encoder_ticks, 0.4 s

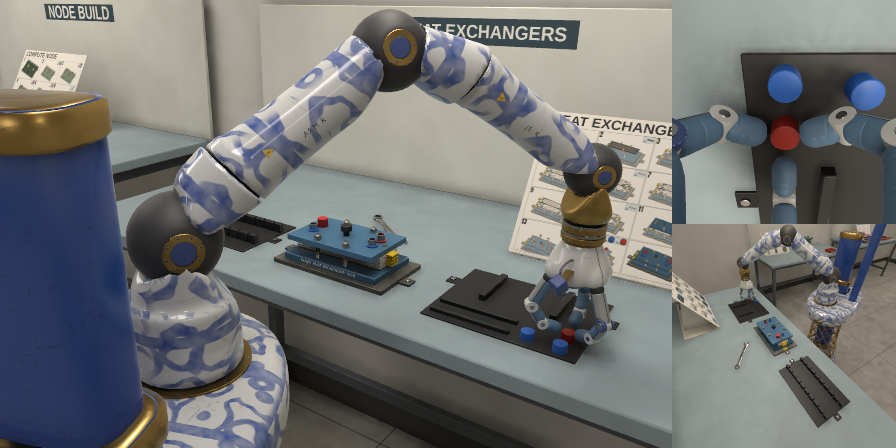R joints 53 47 -14 80 13 54 -108, 321 -487 16, 0 -1 -100, 79 61 0, 26, tips 0 -22 132, 18 10 132, -18 11 132. Torso joints 505. Base. Camera -546 -354 496, 91 24 -35, 25 -97 -1
2647,2585,1883,2959,2197,2662,820,26,0,-22,132,18,10,132,-18,11,132,505,0,0,2048

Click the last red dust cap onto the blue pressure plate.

2647,2588,1884,2961,2197,2656,819,21,0,-17,132,14,8,132,-14,9,132,505,0,0,2048
